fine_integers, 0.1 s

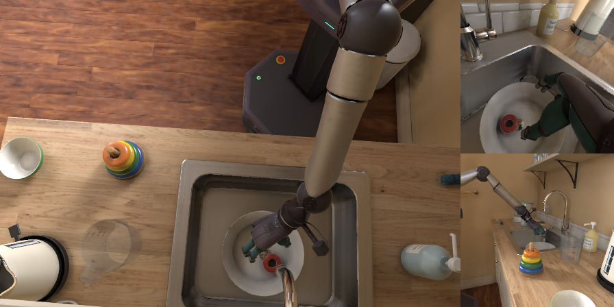R 649 418 193, 16 33 -93, 92 -39 2, 85, tips 15 -3 125, 24 97 125, 6 97 126, -10 40 66, -22 39 60. Camera 699 329 1125, -15 -19 -97, -76 65 -1
64897,41782,19264,-24227,-16143,-4762,8506,1481,-340,12475,2390,9662,12542,596,9669,12567,-1024,4026,6566,-2152,3887,5952

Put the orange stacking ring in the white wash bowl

64449,35890,23956,-25806,-14109,-4895,8539,1487,-331,12477,2386,9681,12539,593,9663,12572,-1033,3980,6520,-2124,3867,5977
